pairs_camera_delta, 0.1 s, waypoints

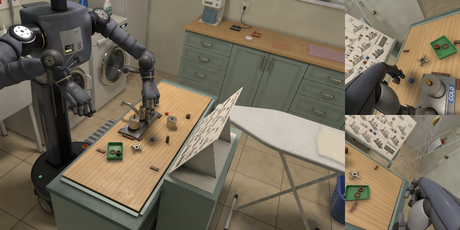R -340 0 1047, -12 80 58, 87 37 -32, 21, tips 16 22 107, 17 71 108, 6 44 74, -10 40 66, -22 38 59. L -127 -31 1352, -12 80 58, -35 -58 73, 66, tips 15 -7 124, 24 -87 125, 6 -87 125, -10 -40 66, -21 -39 59. Base. Camera 1774, 12 -80 -58

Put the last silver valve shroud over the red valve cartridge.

R: position x=+0 y=-1 z=+1 grip=-1 index index_x=+0 index_y=+0 index_z=+0 middle middle_x=+0 middle_y=+0 middle_z=+0 ring ring_x=+0 ring_y=+0 ring_z=+0 little little_x=+1 little_y=+0 little_z=-1 | L: position x=+48 y=-3 z=+20 rotation rx=-0.3 ry=-0.3 rz=+0.4 grip=-1 thumb thumb_x=+0 thumb_y=+0 thumb_z=+0 index index_x=+0 index_y=+0 index_z=+0 middle middle_x=+0 middle_y=+0 middle_z=+0 ring ring_x=+0 ring_y=+0 ring_z=+0 little little_x=+0 little_y=+0 little_z=+0 | base forward=+0 left=+0 turn_left=+0.0
